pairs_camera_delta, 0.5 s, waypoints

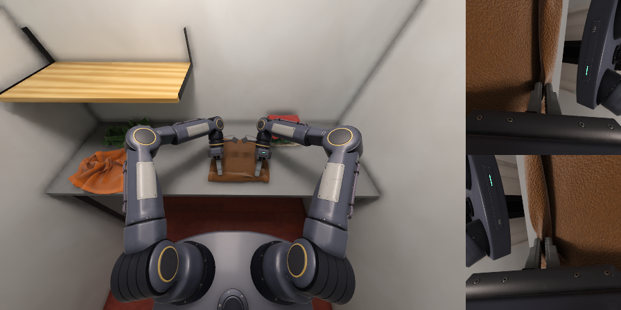R 114 86 733, -17 98 14, 3 -13 99, 7. L -60 81 737, 11 99 13, -4 14 -99, 5. Base. Head 0 52. Camera 1467, 0 -61 -79

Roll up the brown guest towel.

R: position x=+0 y=+5 z=+1 rotation rx=-5.5 ry=-0.1 rz=+0.0 grip=-1 | L: position x=+0 y=+6 z=+0 rotation rx=-5.7 ry=-0.2 rz=+0.1 grip=-1 | base forward=+0 left=+0 turn_left=+0.0 | head pan=+0.2 tilt=-0.1
